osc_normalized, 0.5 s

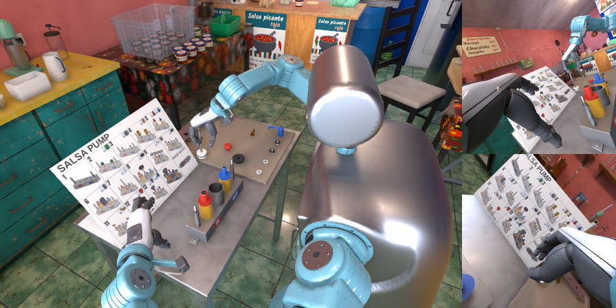R 524 -146 170, 0 0 -100, 99 15 0, 27, tips 15 25 125, 21 67 125, 4 68 126. L 488 193 176, 15 -62 -77, -64 53 -56, 96, tips 15 12 123, 21 -106 124, 4 -106 125. Base. Camera 153 509 730, 30 -71 -63, -93 -36 -3

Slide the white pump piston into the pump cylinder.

[0.387, -0.529, 0.058, 0.000, 0.000, 0.000, 0.61, 0.000, 0.009, -0.001, 0.000, 0.004, -0.001, -0.006, -0.001, -0.001, 0.000, 0.000, 0.000, 0.000, 0.000, 0.000, -1.00, 0.000, 0.000, 0.000, 0.000, 0.000, 0.000, 0.000, 0.000, 0.000, 0.000, 0.000, 0.000]
